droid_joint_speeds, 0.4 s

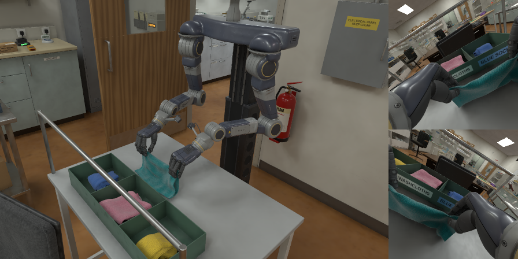R joints -16 -11 -5 105 -14 -38 28, 460 -73 99, 32 20 -92, 94 0 33, 2, tips 15 36 123, 20 53 125, 4 52 125, -12 55 121, -27 53 109. L joints -24 -13 10 107 -1 -36 18, 461 111 99, 32 -21 -92, -94 1 -33, 0, tips 16 -35 125, 23 -50 126, 3 -49 127, -13 -53 120, -27 -49 109. Torso joints 678. Base. Camera 1071 847 794, -62 -63 -46, -73 69 4

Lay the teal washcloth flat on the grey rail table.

[0.10, -0.33, -0.16, -0.05, -0.40, 0.43, 0.35, 1.00, 0.000, 0.002, 0.000, 0.000, 0.000, 0.000, 0.000, 0.000, 0.000, 0.000, 0.000, 0.000, 0.000, 0.000, 0.000, 0.04, -0.33, -0.16, -0.05, -0.29, 0.44, 0.32, 1.00, 0.000, 0.000, 0.000, 0.000, 0.000, 0.000, 0.000, 0.000, 0.000, 0.000, 0.000, 0.000, 0.000, 0.000, 0.000, -0.002, 0.000, 0.000, 0.000]
